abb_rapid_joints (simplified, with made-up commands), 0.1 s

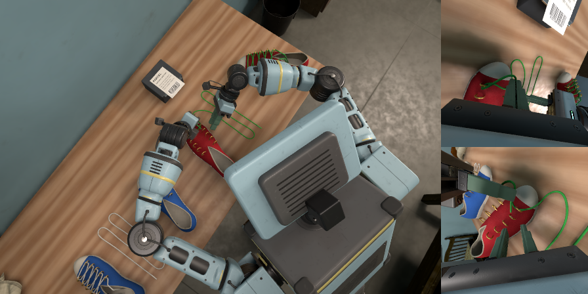R joints 114 25 -81 78 122 -67 -7, 561 3 71, -21 71 -67, 70 -37 -61, 26. L joints 130 31 -97 90 100 -58 71, 609 60 83, 20 -44 -87, 19 -85 48, 1. Torso joints 312. Base. Camera 321 182 1175, 14 -13 -98, -64 -77 1
T_ROB_R: MoveAbsJ [114.2,25.3,-81.4,77.7,122.3,-66.8,-7.4], v10, fine, tool0;
T_ROB_R: g_MoveTo 26.4;
T_ROB_L: MoveAbsJ [130.2,30.9,-96.6,89.5,100.1,-57.9,71.2], v10, fine, tool0;
T_ROB_L: g_MoveTo 0.8;
Set_torso [311.6];
Set_base [0.0,0.0,0.0];

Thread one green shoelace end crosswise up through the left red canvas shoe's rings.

T_ROB_R: MoveAbsJ [114.1,25.2,-81.4,77.6,122.3,-66.7,-7.4], v10, fine, tool0;
T_ROB_R: g_MoveTo 20.4;
T_ROB_L: MoveAbsJ [130.0,30.5,-96.7,89.1,100.5,-58.4,72.3], v20, fine, tool0;
T_ROB_L: g_MoveTo 0.0;
Set_base [0.0,-0.2,0.0];
